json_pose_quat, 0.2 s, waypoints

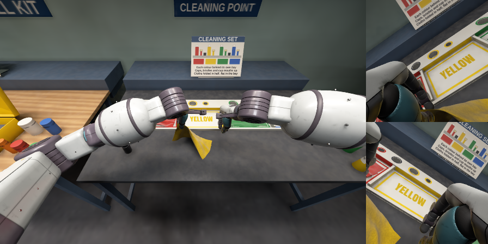R 623 -193 161, 0 0 -100, 100 -1 0, 6, tips 21 45 153, 30 71 155, 6 71 154. L 652 7 149, -1 0 -100, -100 0 1, 0, tips 22 -50 151, 30 -70 154, 6 -69 153. Base. Head 0 46. Camera 202 0 633, 70 0 -72, 0 -100 0
{"right": {"position": [0.623, -0.193, 0.161], "rotation": [0.000, -0.712, -0.702, 0.000], "gripper": 0.006, "thumb": [0.021, 0.045, 0.153], "index": [0.030, 0.071, 0.155], "middle": [0.006, 0.071, 0.154]}, "left": {"position": [0.652, 0.007, 0.149], "rotation": [0.003, 0.706, -0.709, -0.003], "gripper": 0.000, "thumb": [0.022, -0.050, 0.151], "index": [0.030, -0.070, 0.154], "middle": [0.006, -0.069, 0.153]}, "base": [0.000, 0.000, 0.000], "head": [-0.001, 0.799]}

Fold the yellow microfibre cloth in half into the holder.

{"right": {"position": [0.622, -0.178, 0.158], "rotation": [0.000, -0.711, -0.703, 0.000], "gripper": 0.011, "thumb": [0.022, 0.042, 0.153], "index": [0.030, 0.073, 0.155], "middle": [0.006, 0.074, 0.154]}, "left": {"position": [0.666, 0.029, 0.139], "rotation": [0.004, 0.705, -0.709, 0.000], "thumb": [0.024, -0.064, 0.146], "index": [0.029, -0.059, 0.149], "middle": [0.006, -0.065, 0.151]}, "head": [0.001, 0.799]}
